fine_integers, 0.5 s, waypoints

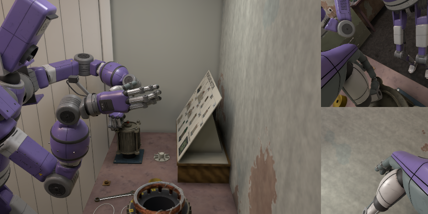R 545 -237 489, 83 53 17, 52 -85 10, 96, tips 15 -12 123, 21 106 124, 4 106 125, -13 107 122. L 430 186 162, 0 0 -100, 58 82 0, 1, tips 18 -34 107, 19 -57 109, 7 -45 63, -10 -43 56. Base. Camera 525 -1099 747, 7 93 -35, 100 -8 0
54465,-23681,48883,-17198,-5910,-21101,9600,1498,-1206,12306,2110,10566,12423,397,10634,12532,-1253,10670,12162,43042,18642,16166,9483,29923,-35,142,1810,-3413,10678,1874,-5655,10863,666,-4453,6318,-1016,-4292,5622,0,0,0

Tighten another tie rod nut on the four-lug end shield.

54477,-23737,48914,-17167,-5940,-21135,9600,1492,-1200,12307,2112,10562,12425,393,10631,12533,-1256,10666,12164,43069,18561,16069,13014,28542,-106,0,2034,-5691,9179,2360,-3476,9141,666,-4404,6384,-1014,-4295,5615,0,0,-1
